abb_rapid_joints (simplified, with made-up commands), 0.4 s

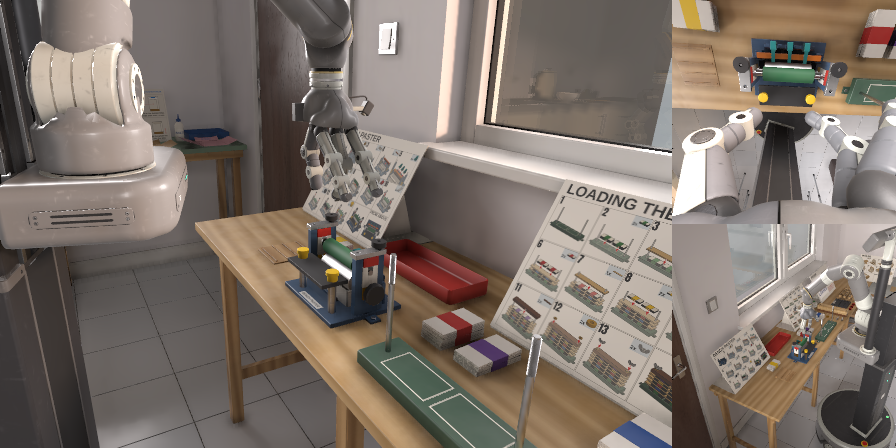R joints -87 25 -71 131 19 53 52, 416 148 241, 1 -1 -100, 29 -96 1, 59, tips 0 -42 176, 30 124 158, 0 40 178, -30 123 158. Torso joints 755. Base. Camera 236 -723 463, 21 92 -32, 98 -22 2
MoveAbsJ [-86.6,24.7,-71.5,130.8,18.9,53.0,51.6], v10, fine, tool0;
g_MoveTo 58.9;
Set_thumb [0.0,-42.2,175.7];
Set_index [30.3,123.7,157.6];
Set_middle [0.0,40.1,178.4];
Set_ring [-30.3,123.2,157.7];
Set_torso [754.9];
Set_base [0.0,0.0,0.0];

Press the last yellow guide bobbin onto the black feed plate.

MoveAbsJ [-86.1,23.5,-73.0,129.4,16.0,55.6,50.9], v50, fine, tool0;
g_MoveTo 60.1;
Set_thumb [0.0,-43.2,175.6];
Set_index [30.3,123.9,157.3];
Set_middle [0.0,40.4,178.3];
Set_ring [-30.3,124.0,156.8];
